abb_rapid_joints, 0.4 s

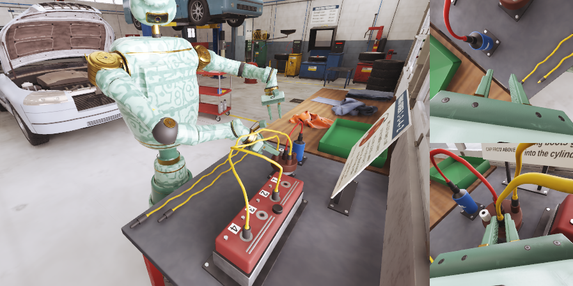R joints 58 -1 -88 70 17 -45 74, 536 172 143, 66 54 -52, 64 -77 1, 15. L joints 36 72 -39 116 93 -95 0, 432 388 215, 28 0 -96, -87 -42 -25, 34. Torso joints 415. Base. Camera 819 -580 588, -57 68 -46, 78 63 -2
T_ROB_R: MoveAbsJ [58.4,-1.4,-88.5,70.0,16.9,-45.0,73.7], vmax, fine, tool0;
T_ROB_R: g_MoveTo 15.1;
T_ROB_L: MoveAbsJ [36.3,71.9,-38.6,115.5,93.4,-95.1,0.0], vmax, fine, tool0;
T_ROB_L: g_MoveTo 34.4;
Set_torso [414.7];
Set_base [0.0,0.0,0.0];

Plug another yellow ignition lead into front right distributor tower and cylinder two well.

T_ROB_R: g_MoveTo 34.2;
T_ROB_L: MoveAbsJ [36.3,71.9,-38.6,115.6,93.3,-95.1,0.0], vmax, fine, tool0;
Set_base [0.1,-0.2,0.0];
